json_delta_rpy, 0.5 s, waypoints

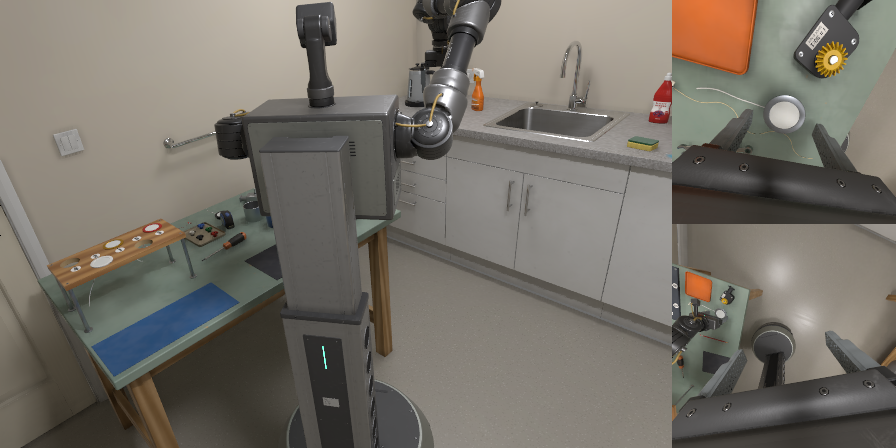R 564 -265 514, 0 0 -100, 0 -100 0, 110. L 582 94 48, 0 0 -100, -52 -86 0, 84. Base. Camera -1027 -333 870, 84 26 -47, 24 -97 -10

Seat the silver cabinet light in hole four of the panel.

{"right": {"position": {"x": -0.2, "y": 0.4, "z": 0.2}}, "left": {"position": {"x": 1.3, "y": -1.3, "z": -16.4}, "rotation": {"roll": -0.1, "pitch": -0.3, "yaw": 0.0}, "grip": 0.70}, "base": {"forward": 0.1, "left": 0.0, "turn_left": 0.0}}
